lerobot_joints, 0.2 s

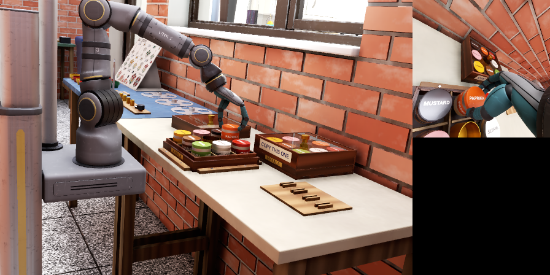R joints 57 -15 33 127 -6 30 22, 406 -153 897, 0 -1 -100, 77 -64 0, 44, tips 14 11 105, 18 68 105, 3 66 105. Torso joints 399. Base. Camera -254 -1232 1175, 46 85 -25, 89 -45 9
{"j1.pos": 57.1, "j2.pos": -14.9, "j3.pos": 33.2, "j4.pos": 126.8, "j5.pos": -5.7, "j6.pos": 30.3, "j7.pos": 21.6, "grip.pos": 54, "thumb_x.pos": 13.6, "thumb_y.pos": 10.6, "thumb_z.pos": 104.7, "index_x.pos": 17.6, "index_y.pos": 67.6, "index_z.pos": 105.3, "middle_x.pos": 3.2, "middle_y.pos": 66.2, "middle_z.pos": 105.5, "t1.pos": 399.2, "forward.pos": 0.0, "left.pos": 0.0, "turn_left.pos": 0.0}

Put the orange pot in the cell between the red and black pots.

{"j1.pos": 60.5, "j2.pos": -12.2, "j3.pos": 38.1, "j4.pos": 129.4, "j5.pos": -11.8, "j6.pos": 26.0, "j7.pos": 29.0, "grip.pos": 36, "thumb_x.pos": 15.7, "thumb_y.pos": 39.6, "thumb_z.pos": 97.6, "index_x.pos": 17.0, "index_y.pos": 49.2, "index_z.pos": 101.5, "middle_x.pos": 3.8, "middle_y.pos": 55.2, "middle_z.pos": 102.4, "t1.pos": 399.3, "forward.pos": 0.0, "left.pos": 0.2, "turn_left.pos": 0.0}
